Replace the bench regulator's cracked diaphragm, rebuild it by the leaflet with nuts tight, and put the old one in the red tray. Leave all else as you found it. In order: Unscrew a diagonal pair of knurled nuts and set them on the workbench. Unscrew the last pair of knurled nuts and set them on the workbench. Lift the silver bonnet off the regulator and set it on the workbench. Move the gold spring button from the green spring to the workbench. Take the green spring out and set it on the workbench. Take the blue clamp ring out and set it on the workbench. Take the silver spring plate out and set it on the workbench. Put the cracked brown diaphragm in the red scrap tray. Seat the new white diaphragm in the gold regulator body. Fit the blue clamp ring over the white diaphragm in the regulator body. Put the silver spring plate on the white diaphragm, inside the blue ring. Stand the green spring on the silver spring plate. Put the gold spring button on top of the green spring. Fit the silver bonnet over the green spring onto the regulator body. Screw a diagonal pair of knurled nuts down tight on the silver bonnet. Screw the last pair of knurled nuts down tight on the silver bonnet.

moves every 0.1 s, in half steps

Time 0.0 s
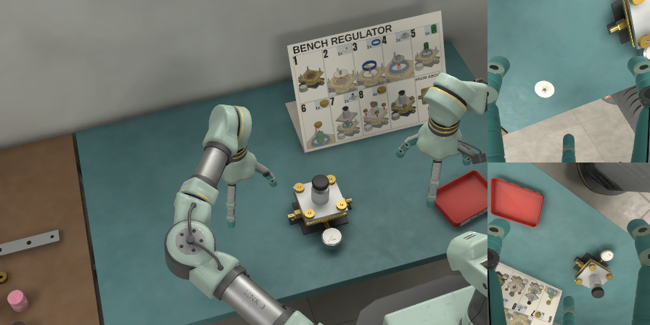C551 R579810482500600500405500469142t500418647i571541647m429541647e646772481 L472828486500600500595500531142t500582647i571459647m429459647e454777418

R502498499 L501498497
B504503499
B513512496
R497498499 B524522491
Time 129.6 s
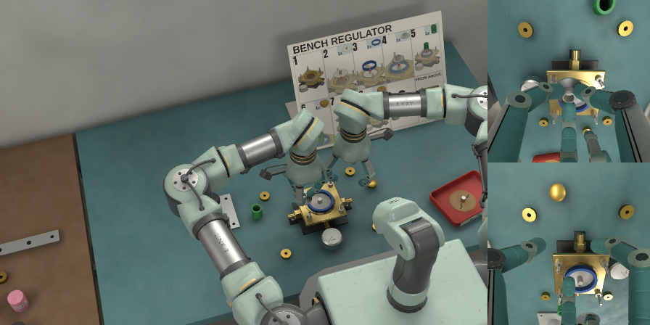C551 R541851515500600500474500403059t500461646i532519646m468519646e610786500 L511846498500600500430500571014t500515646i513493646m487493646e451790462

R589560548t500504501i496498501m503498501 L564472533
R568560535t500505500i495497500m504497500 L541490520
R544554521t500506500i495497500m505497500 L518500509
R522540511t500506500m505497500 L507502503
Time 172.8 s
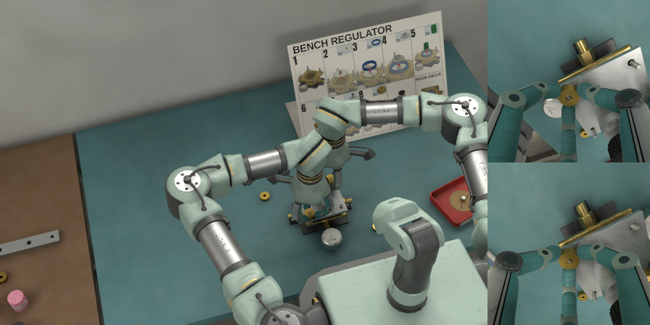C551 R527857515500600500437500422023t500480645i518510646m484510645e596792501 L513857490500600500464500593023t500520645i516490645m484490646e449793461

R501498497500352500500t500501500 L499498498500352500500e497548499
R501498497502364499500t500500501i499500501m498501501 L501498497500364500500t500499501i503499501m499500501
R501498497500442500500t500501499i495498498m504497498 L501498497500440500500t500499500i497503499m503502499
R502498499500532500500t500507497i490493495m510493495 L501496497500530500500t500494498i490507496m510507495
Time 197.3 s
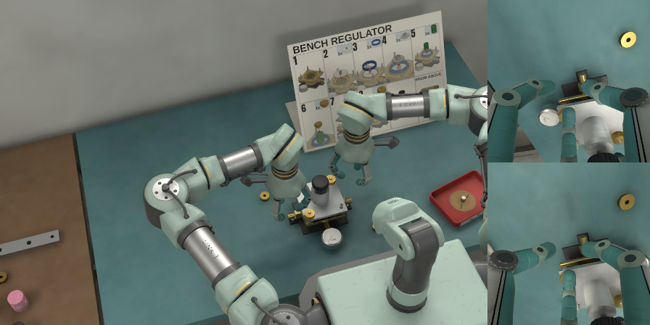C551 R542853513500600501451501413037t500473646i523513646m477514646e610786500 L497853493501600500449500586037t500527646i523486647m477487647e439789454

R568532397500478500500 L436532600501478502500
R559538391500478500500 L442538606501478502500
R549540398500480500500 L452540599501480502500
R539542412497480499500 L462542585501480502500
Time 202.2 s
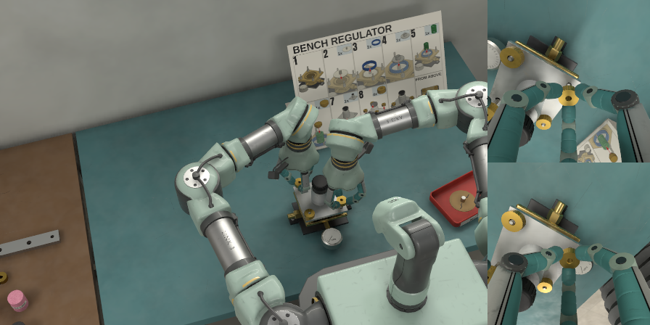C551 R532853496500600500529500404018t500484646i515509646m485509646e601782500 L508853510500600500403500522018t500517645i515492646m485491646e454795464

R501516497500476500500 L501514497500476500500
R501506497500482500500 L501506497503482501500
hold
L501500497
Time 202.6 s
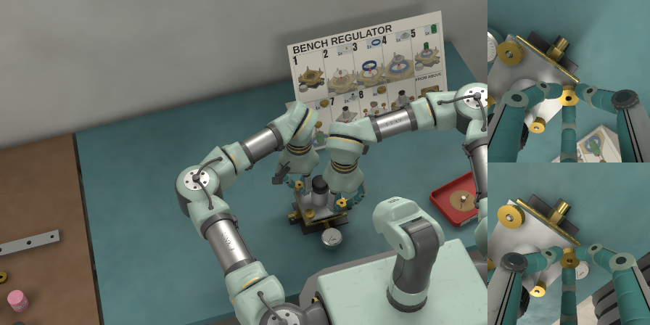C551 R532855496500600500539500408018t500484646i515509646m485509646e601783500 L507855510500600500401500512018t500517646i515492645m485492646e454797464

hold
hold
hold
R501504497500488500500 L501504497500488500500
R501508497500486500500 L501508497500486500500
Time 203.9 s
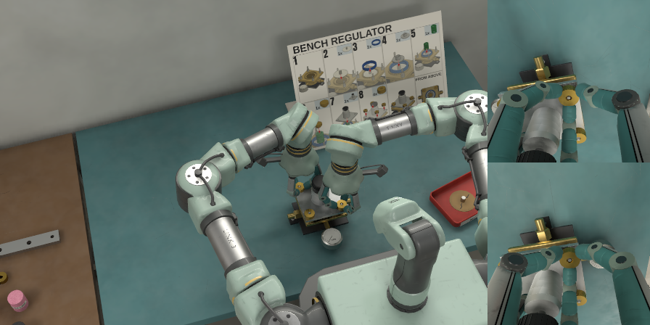C551 R532857496500600500456500410019t500483646i517508646m486510646e602789501 L507857510500600500445500583020t500518646i515491646m484492646e454792464

R499502496500440500500t500498500i501501500m498501500 L501500497500440500500t500502500i501499500m498499500
R501502497500396500500t500501500i499500500m499500500 L501500497500394500500t500500499i499500500m499500500
R501500497500366500500t500500499i500501500m499501500 L501500497500366500500i499500500
R501498497500360500500t500499500i500502500m499500501 L501498497502360499500t500498501i501499501m500499501
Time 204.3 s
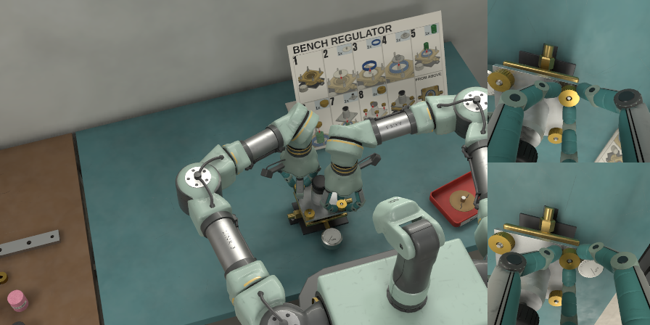C551 R532857495500600500508500400022t500482646i517510646m483510646e601787501 L507857510500600500410500543022t500519645i516491646m483491646e454795464

R502498496502388499500t500504498i493497497m506496497 L501498497500388500500t500498499i495502498m506502498
R501498497t500511496i487492494m512492494 Lt500492496i489506494m512506494
R501498497500508500500t500514493i482490490m517490490 L502498499500508500500t500488493i483509490m517510490
R501498497500576500500t500509496i489494495m511494495 L501496497500576500500t500489495i484508492m515510491
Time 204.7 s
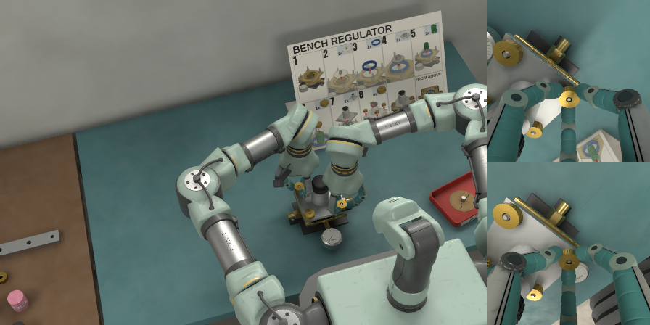C551 R532857496500600500538500407018t500483646i515508646m485509645e601784501 L507857510500600500401500514018t500518645i515493645m485491645e454797464

R501498497498622501500 L501496497500622500500i485507492
R501498497501640502500 L501496497500640500500
R501498497501626502500t500509496i488495494m511493494 L502496499500626500500
R501498497500596500500t500508497i490496495m509494495 L502496499500596500500t500492497i489505495m511506494
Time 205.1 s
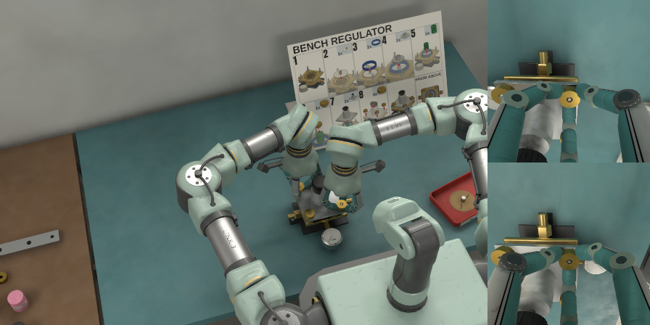C551 R532857495500600501469501405019t500483646i516508646m485509646e602789501 L507857510500600500433500575018t500518645i514493645m485492645e454793464

R501498497500530500500t500503499i496499499m503498499 L502494499502530499500t500497499i496502498m504502498
R501498497500464500500t500499500i501500500m499501500 L502496499502464499500t500501500i501500500m499500500e501518502
R501498497500406500500t500498500i502501500m498501500 L502496499502406499500t500502500i501499500m498499500
R499498498500372500500t500500499i500499500m501500500 L501496497500372500500t500500499i499500500m500501500
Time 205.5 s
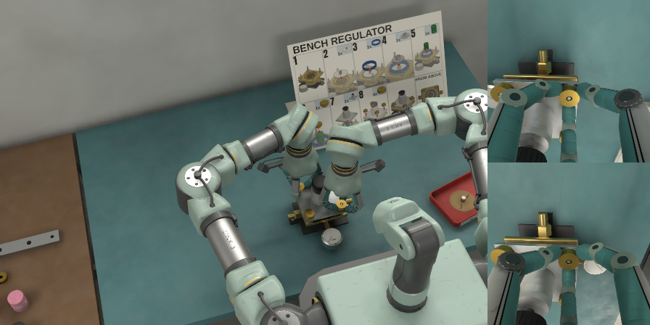C551 R533857495500600500486500401023t500481646i517509646m483510646e602788501 L508857510500600500422500562023t500520646i517492646m483491646e454794464

R499498498500356500500t500500499i501500500m500501500 L501496497500356500500i498500499m500501500
R501498497500366500500t500499500i500501500 L501498497500364500500t500499501i501498501m500500501
R502498499500442500500t500504498i494497497m506497497 L501498497500440500500t500498500i495502498m505502498
R501498497500532500500t500510497i487493494m512493494 L501498497500530500500t500492497i488506494m512506494
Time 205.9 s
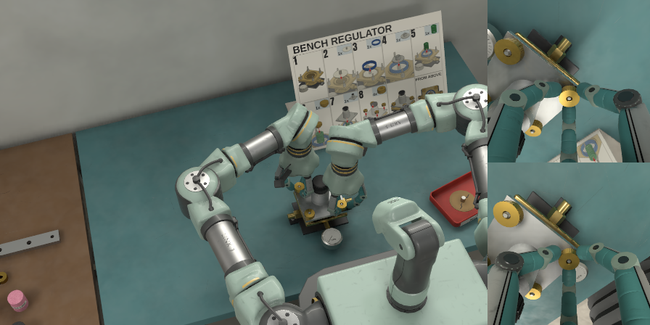C551 R532857495500600500543500410021t500481645i516509645m485509645e601784501 L508857510500600500400500508021t500519646i516492646m484491646e454798464

R501498497500604500500t500511496i486492493m513492493 L501498497500604500500t500491496i485507493m514507493
R501496497500638500500t500508497i489495495m509494495 L499498498500638500500t500491496i487507494
R501496497500648500500 L499496498500648500500t500494497i491505495m510505495
R501496497500636500500t500506497i491496496m507495496 L500496500500636500500t500495497i493504496m508504496
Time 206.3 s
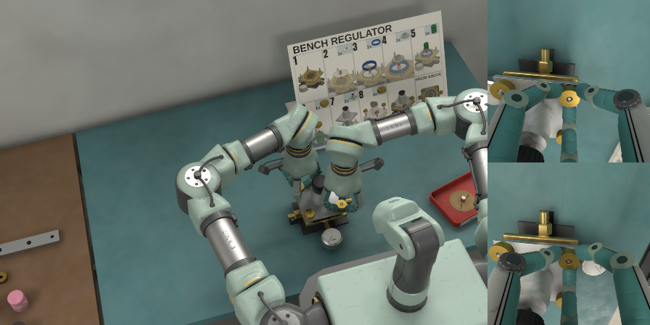C551 R532857495500600500473500404019t500483645i516508645m486509645e602788501 L507857510500600500430500571019t500518645i515492645m485492645e454794464

R501498497500558500500t500502499i497499499m503498499 L502496499500560500500t500498500i497501499m503501499
R501498497500468500500t500499500i501500500m499500500 L502496499500470500500t500501500i501500500m499500500
R501498497500396500500t500498500i502501500m498501500 L501496497500396500500t500502500i501499500m498499500
R501498497500364500500t500501500i500500499m500501500 L501498497500362500500t500500499i499500500m500501500
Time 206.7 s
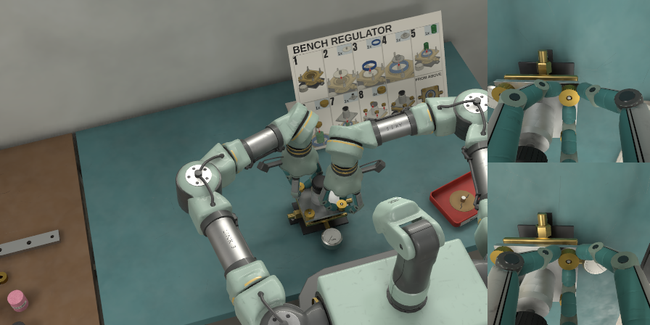C551 R532857495500600500485500401023t500480646i517509646m483510646e602789501 L508857510500600500422500563023t500520645i517491646m483491646e454793464

R499498498500352500500t500501500 L501498497500352500500
R499498498500364500500t500498501i501502501m498501501 L501498497500364500500t500499502i500499501m498499501e504536502
R499498498500440500500t500503499i495498499m504496498 L501498497500440500500t500499500i495502498m504502498
R501498497500532500500t500508496i488494494m511493494 L501498497500530500500t500493497i488506494m511505494
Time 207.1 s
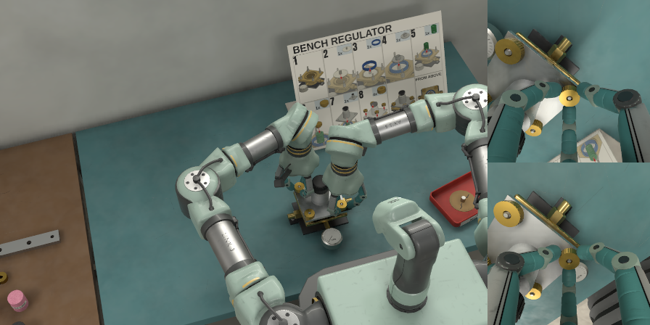C551 R532857495500600500543500410021t500481646i517509646m484509645e601784501 L508857510500600500400500508021t500519646i516491646m484491646e454798464

R502498499500604500500t500511495i486492493m513492493 L499498498501604502500t500491495i486508492m514507493
R502498499501638502500t500507497i490495495m508495496 L499498498501638502500t500494497i490506495m510505496
R501496497501648502500e502530503 L499496498500648500500i491506495
R501496497500636500500t500505498i492497497m507495497 L502496499500636500500t500496498i493505496m508504496
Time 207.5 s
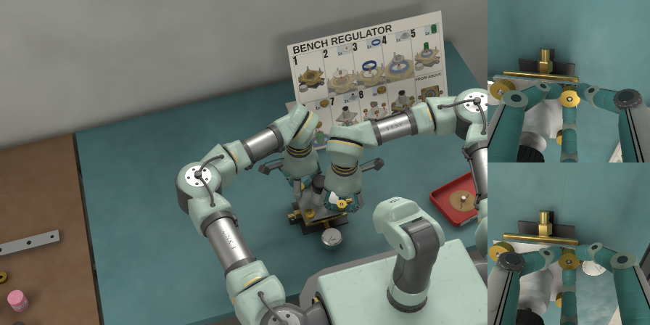C551 R532857495500600500473500404019t500482645i516508645m485509645e602788501 L507857510500600500430500571019t500518645i515491645m484492645e454794464

R501496497500560500500t500502499i497499499m502498499 L500496500500560500500t500498500i497502499m503501499
R501496497500470500500t500499500i501500500m500501500 L502496499502470499500t500501500i501500500m500499500
R501498497500396500500t500498500i501501500m499501500 L501496497502396499500t500502500i501499500m498499500
R501498497500362500500t500501500i500500499m501500500 L501498497500362500500t500500499i499500499m500501499
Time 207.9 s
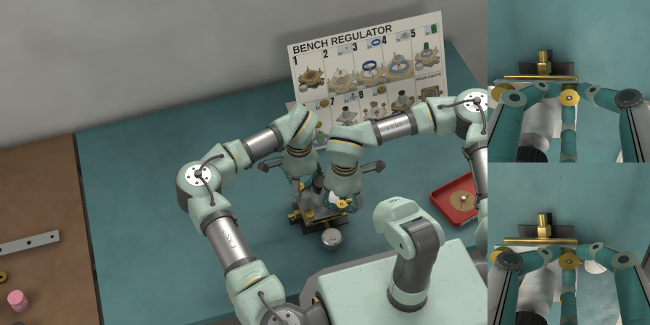C551 R532857495500600500485500401023t500480646i517509645m483510645e602788501 L508857510500600500422500563023t500520645i516490646m483490646e454793464

R499498498502352499500 L499498498500352500500
R502498499502364499500t500500501i502502501m498501501 L501498497500364500500t500503501i502499501m498499501e504540502
R502498499500440500500t500502499i495498499m504497498 L501498497500440500500t500498500i495503498m504502499
R501498497500530500500t500508496i489494495m511494494 L501498497500530500500t500492497i488507494m511506495
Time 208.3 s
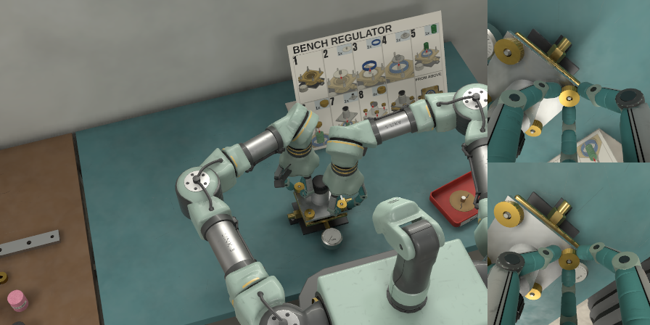C551 R532857495500600500543500410021t500481646i516509645m484509645e601784500 L508857510500600500400500508022t500520645i515491645m484491645e454798464

R501498497500604500500t500512494i484491492m516491491 L501498497500604500500t500488495i484510491m516509492
R501496497500638500500i486493493 L501496497500638500500m515508492
R501496497500648500500t500506498i491497496m508494496 L499496498500648500500
R501496497500636500500t500505498i492498497m507495497 L499496498500636500500t500493497i489507495m510505495
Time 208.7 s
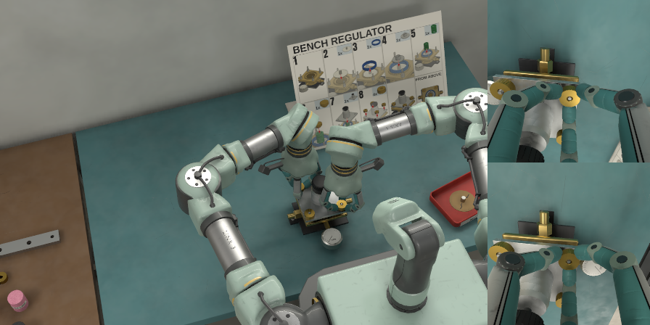C551 R532857495500600500473500404019t500482645i516507645m485509645e601788501 L508857510500600500430500571018t500518645i514491645m485492645e454794464

R501496497500560500500t500502499i497499499m502498499 L499496498500560500500t500498499i496502498m504502498
R501496497500470500500t500500499i501500500m500501500 L500496500500470500500t500501500i501500500m499500500
R499498498500396500500t500499500i501501500m499501500 L502496499502396499500t500502500i501499500m499499500
R499498498500362500500t500501499i500500499m501500499 L501498497502362499500t500499500i499500500m501501500
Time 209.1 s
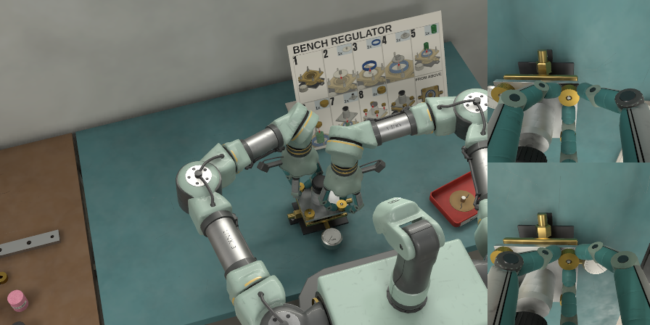C551 R532857495500600500485500401022t500481645i517508645m483510646e601788501 L508857510500600500422500563023t500520645i516490646m484490645e454793464

R499498498500352500500 L501498497500352500500t500499500
R501498497500364500500t500500501i502503501m498501501 L501498497500364500500t500503502i501500501m498499501
R502496499501442502500t500501500i495499499m503497499 L501498497500440500500t500498500i494503498m505503498
R501496497501530502500t500507497i488495495m510493495 L501498497500530500500t500493497i488507494m511507494
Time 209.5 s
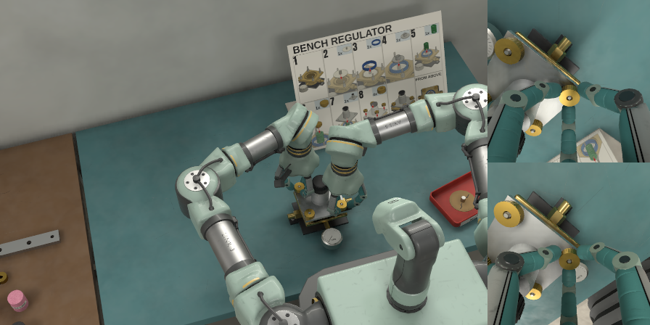C551 R532857495500600500543500410021t500481645i517509645m484509645e601784500 L508857510500600500400500508021t500520646i515491646m484491646e454797464

R501498497500604500500t500511495i484491492m516491492 L499498498500604500500t500488494i484509490m516509491
R501498497500636500500t500511495m514492492 L499496498501636502500t500494497i491506495m510505495
R501496497500638500500i486494493 L499496498501636502500t500493497i491507494m511505494
R501496497500622500500 L499496498500622500500t500492496i489509493m513507493
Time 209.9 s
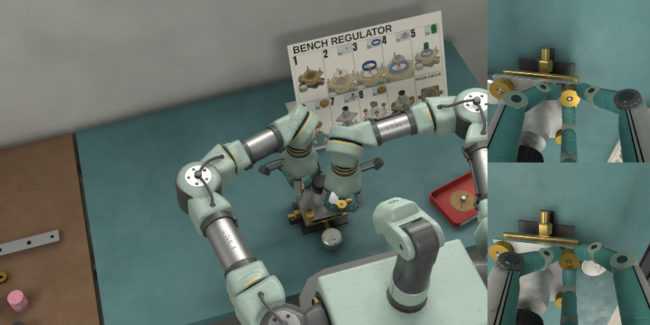C551 R532857495500600500476500403018t500483645i516507645m486509645e601788501 L508857510500600500428500569019t500518645i514491645m485492645e454794464

R501496497500584500500m512491493 L499496498500586500500t500491496i487510492m514508492
R501496497500548500500
hold
hold
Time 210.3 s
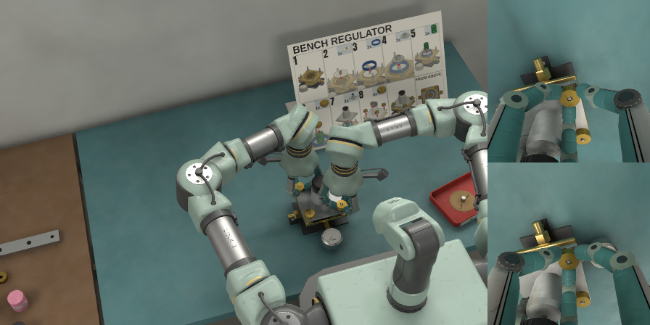C551 R532857495500600501449500414018t500482645i516507645m486509645e602790501 L507857510500600500450500587018t500518645i513491645m485492645e454791464

Lm515507492
hold
R499496498500482500500t500505498i493498497m506495497 L500496500500482500500t500495498i494505496m508504496
R499496498500448500500t500499500i499500500m501500500 L500496500500448500500t500501500i499500500m500501500
